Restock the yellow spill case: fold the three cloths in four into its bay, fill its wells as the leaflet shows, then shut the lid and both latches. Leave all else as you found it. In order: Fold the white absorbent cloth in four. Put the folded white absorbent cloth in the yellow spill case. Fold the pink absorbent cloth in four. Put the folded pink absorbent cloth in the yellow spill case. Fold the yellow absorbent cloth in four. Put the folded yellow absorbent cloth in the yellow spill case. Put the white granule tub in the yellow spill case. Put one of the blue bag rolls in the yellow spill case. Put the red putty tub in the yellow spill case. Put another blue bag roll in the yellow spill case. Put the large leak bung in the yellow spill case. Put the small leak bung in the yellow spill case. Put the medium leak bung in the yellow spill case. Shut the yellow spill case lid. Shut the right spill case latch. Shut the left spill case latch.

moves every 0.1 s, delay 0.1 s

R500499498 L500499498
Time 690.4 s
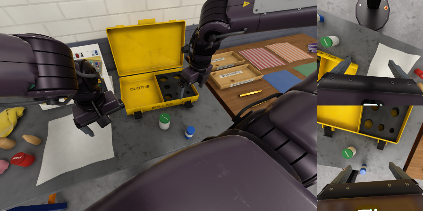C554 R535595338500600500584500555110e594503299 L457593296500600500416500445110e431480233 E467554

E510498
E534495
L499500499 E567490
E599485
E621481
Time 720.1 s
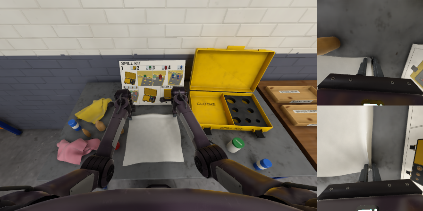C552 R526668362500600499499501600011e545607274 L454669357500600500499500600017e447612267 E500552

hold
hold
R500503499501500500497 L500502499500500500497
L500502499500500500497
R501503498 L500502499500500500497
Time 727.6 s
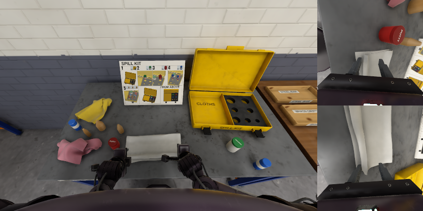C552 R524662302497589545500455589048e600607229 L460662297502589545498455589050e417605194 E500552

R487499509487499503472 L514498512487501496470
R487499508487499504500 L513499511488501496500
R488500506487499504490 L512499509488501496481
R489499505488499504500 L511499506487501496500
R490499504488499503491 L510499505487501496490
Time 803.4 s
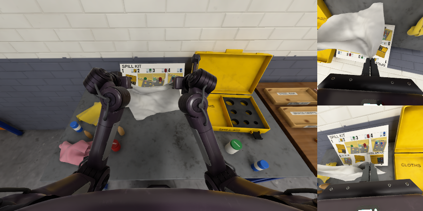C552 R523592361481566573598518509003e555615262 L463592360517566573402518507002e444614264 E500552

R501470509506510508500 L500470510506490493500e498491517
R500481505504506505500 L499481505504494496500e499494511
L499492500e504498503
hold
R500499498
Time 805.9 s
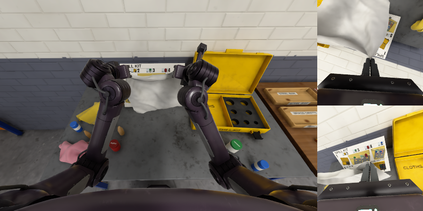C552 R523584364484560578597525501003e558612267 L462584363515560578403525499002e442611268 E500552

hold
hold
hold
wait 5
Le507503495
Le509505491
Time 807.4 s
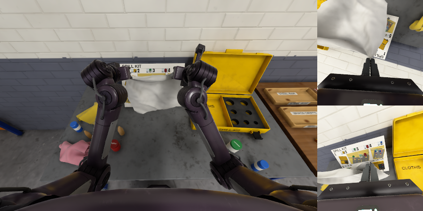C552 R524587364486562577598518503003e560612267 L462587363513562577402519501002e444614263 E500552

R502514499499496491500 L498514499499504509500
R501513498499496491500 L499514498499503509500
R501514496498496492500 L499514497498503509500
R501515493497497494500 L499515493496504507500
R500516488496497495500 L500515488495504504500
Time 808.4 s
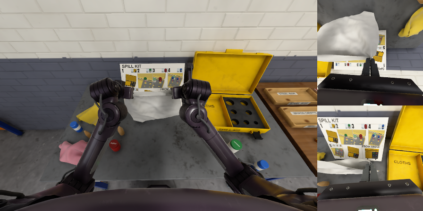C552 R524605350490574567598497518003e573614259 L462605349508574566401497515002e430617251 E500552

R501517472495497497500e518499492 L500517473494504504500
R501518474496497497500e514500488 L501517474495503504500
R500517475496497497500e512500486 L500517475496503503500
R500517475496496497500e511500486 L499517475497503502500
R501517475496496497500e511500485 L500517475497504503500
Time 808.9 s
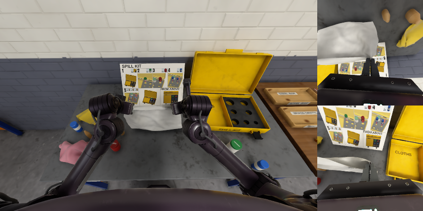C552 R524615336491580560597493524003e582614252 L462615336508580559403494522002e422618240 E500552

R501517474496497497500e512499485 L501518475496504503500
R501518475497497497500e513498485 L500518475496503503500
R500519475497496497500e512498486 L500518474497503503500
R500518474496497497500 L499519474497503503500
R501518473496497497500 L499519474496503503500
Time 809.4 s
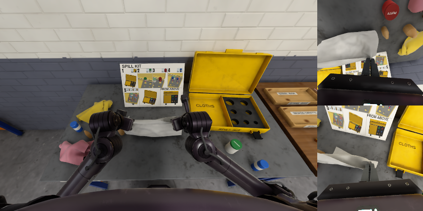C552 R524625323491584554595490531003e590612244 L462625322507584553405490529002e416616228 E500552

R501519473497497497500 L500518473496504503500
R501520473497497497500 L500519473497504503500
R501517477497497498500 L500517476497503502500
R501509486498498499500 L499509486
L499502496499500501500
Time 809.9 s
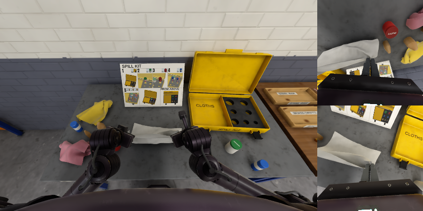C552 R525634311492587549592488537003e597609238 L462634310507587548407489535002e412613217 E500552

hold
hold
hold
hold
hold
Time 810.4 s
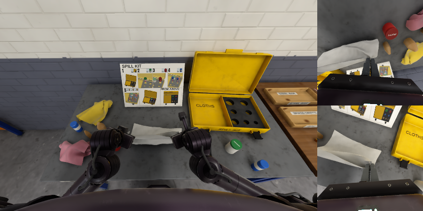C552 R525634311492587549592488537003e597609238 L462634310507588547407488535002e411613218 E500552

hold
hold
hold
R498508487500499497500 L499502493501504504500
R496516475500498495500 L499505486501507508500
R497519473500499494500 L499507485500508510500
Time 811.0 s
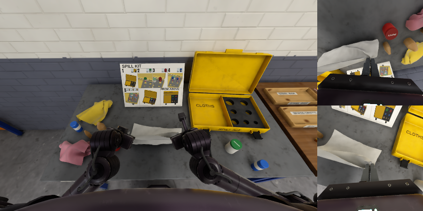C552 R524637307494587548591486538003e603603243 L462635308505588548409485539002e403609220 E500552

R497518476500499494500 L498507489500509510500
R498517481500498494500 L498507492500509509500
R499515484500498495500 L499507494499509509500
R500512488499498495500 L499506496500509509500
R500510493499498495500 L499506498500508509500
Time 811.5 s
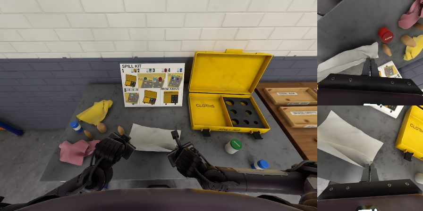C552 R523646297501587549588477540003e609592259 L462640303498588547421470553002e390599230 E500552

R498508497497499497500 L500506502497505505500
R501507503494500500500 L501506506494501500500
R504506507492500502500 L502507510492499498500
R506505511492500502500 L502506516493500499500
R507505516493501501500 L502507520493500499500
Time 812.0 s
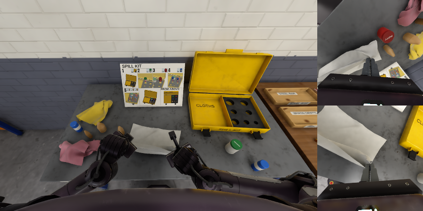C552 R523650298500592540588480544003e601606241 L463643307498592539425473560002e406611225 E500552

R506506520493501501500 L502508523493500498500
R505506521493500501500 L502508524493500498500e537516515
R506507518493500502500 L502508522493499498500
R506507516493500502500 L503509520494500498500
R505508515494500501500 L503510519495500499500
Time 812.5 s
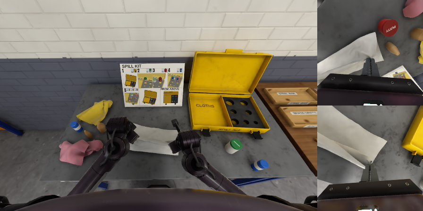C552 R525653308496596526588491546003e578618226 L464649319502597525424486563002e428620230 E500552

R505509515495500501500 L502512519495500499500
R505511516494500501500 L502513520495500499500
R505512516494500501500 L502515520495501499500
R505513517494500501500 L502516520495501499500
R505514517494500501500 L503518520495500498500
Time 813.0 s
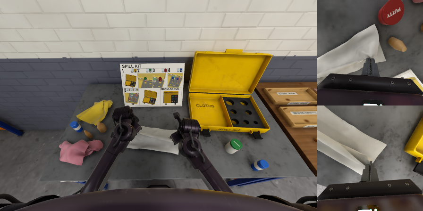C552 R527660317493599515588499547003e562621229 L466657329506599514424496565002e442621240 E500552

R505515516494500502500 L502519520495500499500
R505516516494500502500 L502520521495500499500
R504515515495500501500 L501518520496500499500
R503509510497500501500 L500511512498500500500
R502502503
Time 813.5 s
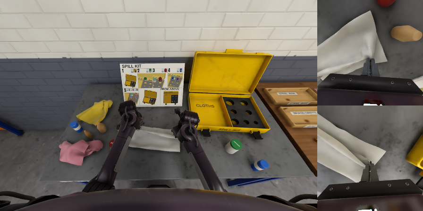C552 R529668325490599504588507547003e552621236 L469668339510599503424506565002e452618250 E500552

hold
L497497500
hold
hold
hold
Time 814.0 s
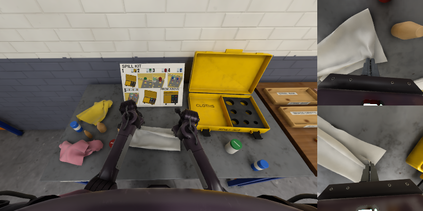C552 R529668326489599504588507547003e551621237 L469668339510599503424506565002e452618250 E500552

hold
hold
R501499499500500499538 L498498501501500501538
hold
hold
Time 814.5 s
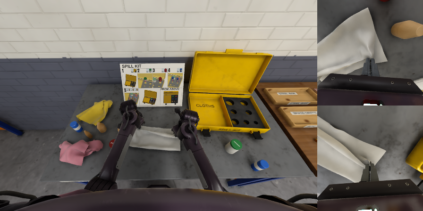C552 R529668326490599504588507547003e552621237 L469668340510599503425506565002e452618250 E500552

hold
hold
hold
hold
L499498499500500500500
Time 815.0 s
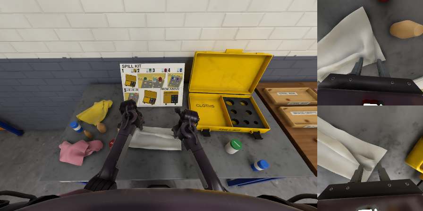C552 R529668326490599504588507547041e552621237 L468668340509599503424505565040e451618250 E500552

R500499499500498500496 L499498499500502500497
R500498499501492500500 L499498499501506500500
R501496499502486500493 L499497498502510501493
R502495498502485499500 L498495497502512501500
R502493498502485499500 L497493496501513500497
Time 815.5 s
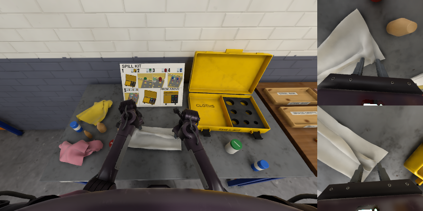C552 R530667326490599504579505561033e552621236 L468667339509599504434503575033e451619249 E500552

R503490498502484500497 L496491495501513500500
R504488498502485500493 L495489495502512501497
R505487498502485499500 L494487494502512501500
R506485497502485499497 L493485493502512500496
R507483497502485499500e505500503 L493483492501512500500
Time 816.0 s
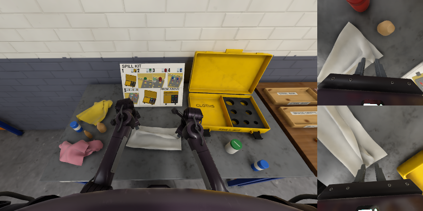C552 R532660325490599505557502582024e553621235 L465661337510599505454500589023e449620246 E500552

R507481497502485499497 L492481491501512501497
R507479497501485500500 L491480491502512501500
R507481496501487500500 L491482492501511500500
R504489497501492500500 L495489495500506500500
R501497499
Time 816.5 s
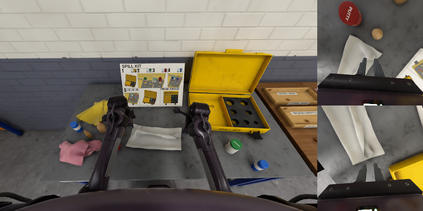C552 R536651324489599505536499593021e555621235 L461652333510599505472498596020e447620244 E500552

hold
hold
R491506493501497500495 L514506491501506500495
R483512487501494501490 L527512484501512500490
R481514485501493501500 L530514482502514501500
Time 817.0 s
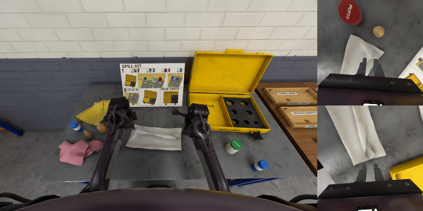C552 R532654321488599505531499595021e554621232 L467655330510599505480497598020e448621240 E500552

R484514488501493501487 L527514484502513501487
R485515490501493501500 L523516487501513500500
R487514492500494501500 L519515491501513500500
R493509496500496501500 L512508494501508500500
R498503498
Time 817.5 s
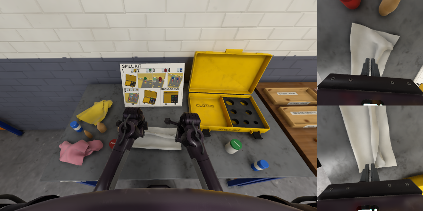C552 R525662317486599505520498598005e551621227 L478662324510599505503495600004e449621235 E500552

hold
hold
L500500499
Re495500499
R499502498501499500495 L502503498500503500495
R495509497501496501500 L507509497501508500500
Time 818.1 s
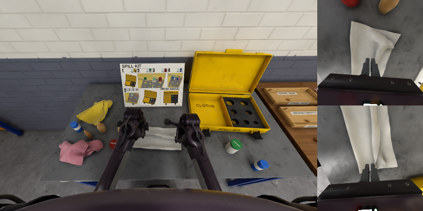C552 R525662317486599505519498598005e549621226 L478662324510599505505495600004e449621235 E500552

R493515497500495501500 L510514497501509500500
R495518498 L509517498
R497518499 L507518499500502500500
R498515499 L505515499
R498510500 L504510500
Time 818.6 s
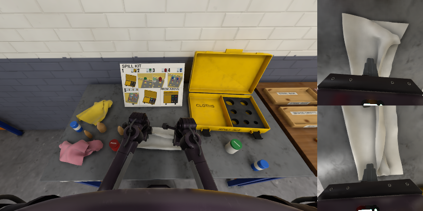C552 R522671316485599504515498599000e547620225 L483671324510599504514494599000e451621235 E500552

R499504502 L503504502
R501500506 L503500505
R501499510 L503499509
R501499514 L502499512
R502499518 L502500514
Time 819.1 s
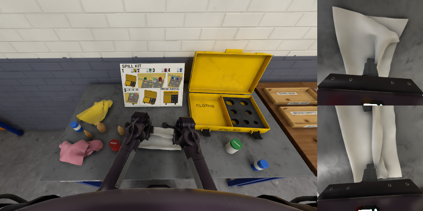C552 R522672321485599504515498599000e546621229 L484673328510599504513494599000e452620239 E500552

R502499519 L502499516
R502499520 L501499517
R503499520 L501499517
R503499519 L501499517
R503499517 L501499516
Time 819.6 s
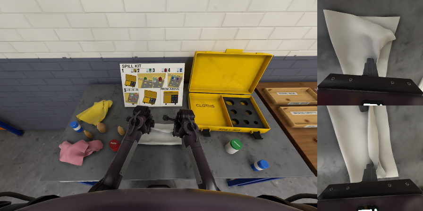C552 R524672332485599504515498599000e544620240 L485673337510599504514494599000e455619247 E500552

R503499515501500500500 L501499513
R503499512 L501499510
R503499508 L500499507
R503497504 L499496503
R503492501 L498492500
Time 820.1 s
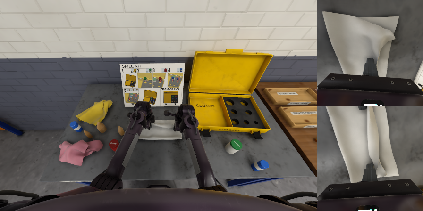C552 R525672338485599505515498599000e544619245 L485672343510599504513494599000e456617252 E500552

R503485499 L496485499
R504478498 L493478498
R504472497 L491472498
R504469496 L490469497
R503474496 L491474497
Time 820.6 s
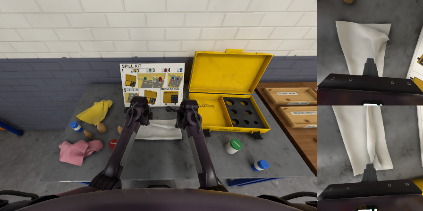C552 R527660338485599505515497599000e544619245 L482660342511599505514494599000e455617252 E500552

R502486498 L495487498
hold
R500500499
hold
hold
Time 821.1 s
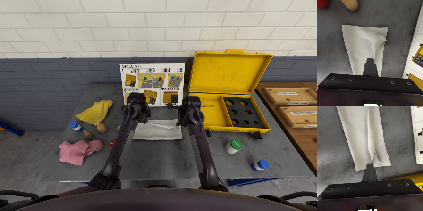C552 R528656337485599505515497599000e544619245 L481657342510599504513494599000e455617252 E500552

L500499498
hold
hold
L499499499
hold
L500499499
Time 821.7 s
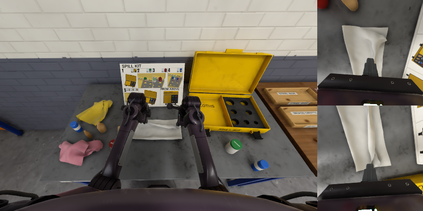C552 R528656337485599505515497599000e544619246 L480657342510599504513494599000e455617252 E500552

R500499499500500500510 L500499499500499500510
R501499501499505499507 L496499500500493500507
R503499504499511499509 L490499501499487501509
R504499505499513499500 L488500502499484501500
R503499505499513499512 L489499503499483500510
R503499505498513499500 L489499502498483500500
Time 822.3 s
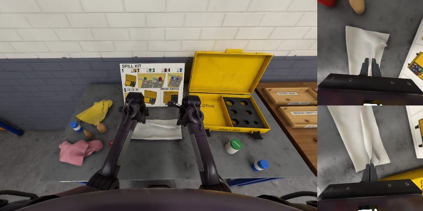C552 R529656339487599505530499595009e547619248 L477657343509599505493495600010e452617253 E500552

R504500505498513499512 L489499502498483500504
R504500506499513499500 L490500503498483500500
R503499506499513498504 L491499503499483501504
R502499505498513498500 L491499503499483501500
R503499505499513499504 L490499503498483500504
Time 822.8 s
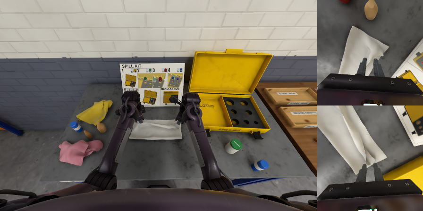C552 R531656343491599505553501585020e549618253 L471656345507600505461498592020e450617255 E500552

R503499505499513499500 L491499503498483500500
R503499506499513499504 L492499503499484501504
R502499506498513499500 L492499504499484501500
R502499505498513499500 L492500504499483500500
R502500506499514499500 L493500503499483500500
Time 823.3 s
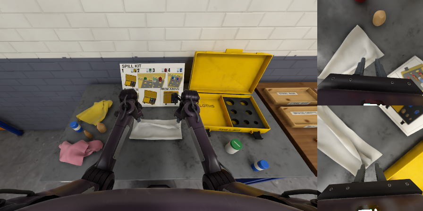C552 R532656346494600503573502569028e551616257 L466656347505600503434501575028e448616259 E500552

R502501506499515499500 L493500504499483501500
R502502505499515499500 L493502504499483501500
R502503506500515499500 L493504504499483501500
R502505506500515499500 L494505505499483501500
R502506506499515499500 L494506505499483501500
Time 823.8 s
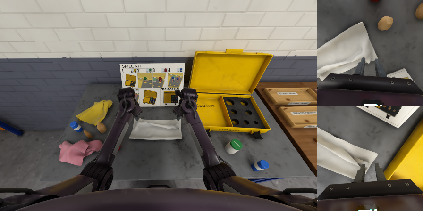C552 R534658350497600503589501545028e551615262 L462658350502600502413501549028e447614262 E500552

R502507506499515499500 L495507504499483500500
R501508506499515499500e494492514 L495508505499483500500
R501509505499515499500e493492514 L495509505499483501500
R501509506500514499500 L495509505499483501500
R501510506499514499500 L495509506499483501500
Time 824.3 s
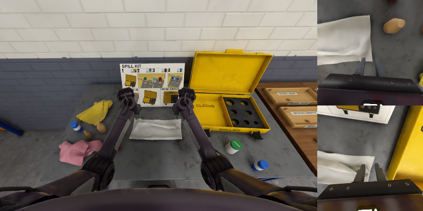C552 R534663354500600501598500518028e549612267 L459663353501600500402501518028e448612266 E500552

R501509506499514499500 L496509505499484501500
R501505503500509500500 L498506503500490501500
R500501500
R500499498500501500500
hold
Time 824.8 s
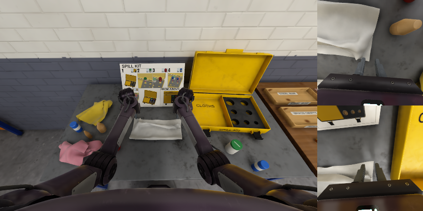C552 R535667356500600501600500501028e547610269 L458667356500600499400500499028e450611268 E500552

hold
hold
L500499500500499500500
hold
R501499499
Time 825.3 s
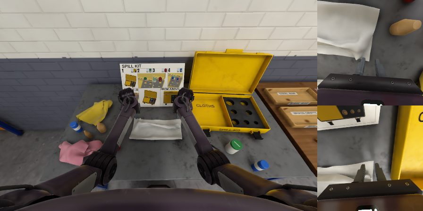C552 R535667356500600500600500501028e547610270 L458667356500600499400500499028e450611269 E500552

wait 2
R500499499
hold
R500500499 L500501499
R501502498 L500507500
R501504497 L500510500
R502505497 L501510500
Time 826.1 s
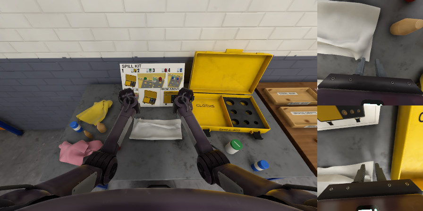C552 R535667356500600500600500501028e547610269 L458669356500600499400500498028e451610269 E500552

R502505498 L502508500
R501504498 L502505499
R501504497 L502503499
R501503498 L503501499
R500503498 L504499499
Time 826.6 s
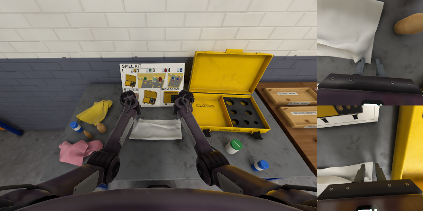C552 R536671356500600500600500501028e546611269 L459673356500600499400500499028e453610269 E500552

R500503499 L505499499
R501503499 L506500499
R500503499 L505500498
R500503498 L503499498
R500502498 L501500499
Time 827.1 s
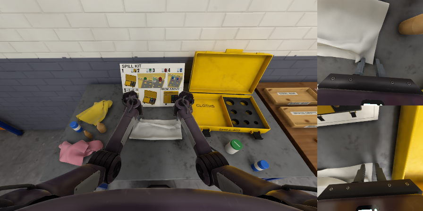C552 R536673356500600500600500501028e545610268 L462673356500600499400500499028e453610269 E500552

R500502499 L500502499
R500502499 L500503499
R500502499 L500503498
hold
hold
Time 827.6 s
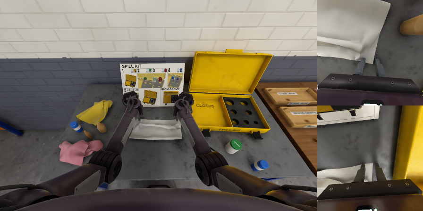C552 R536674356500600501600500501028e545610269 L462674357500600500400500499028e454610270 E500552

R500502499500500500490 L500503499500500500490
hold
hold
L499503498
L498503498500500501497
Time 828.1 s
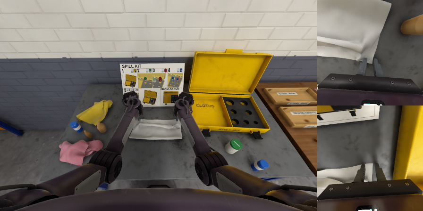C552 R535674356500600501600500501024e545610269 L462674357500600500400500499018e454610270 E500552

R501502498500500499497
hold
hold
R501502498500500500493 L499503498500500500493
hold
